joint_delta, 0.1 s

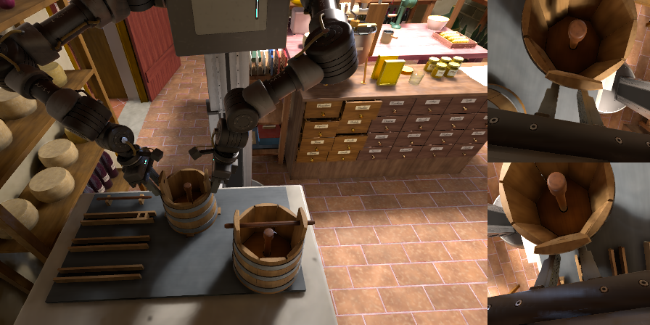R joints 65 55 -97 112 -53 -14 -125, 410 -279 155, 4 30 -95, 99 -11 1, 28. L joints 80 -7 -118 83 -44 -5 -98, 429 -106 155, -4 -30 -95, -99 13 0, 28. Torso joints 938. Base. Camera 973 -92 774, -71 10 -70, 16 99 -1

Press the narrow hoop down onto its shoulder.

R504523503511500513490500 L503499502504496497505499 B500500500
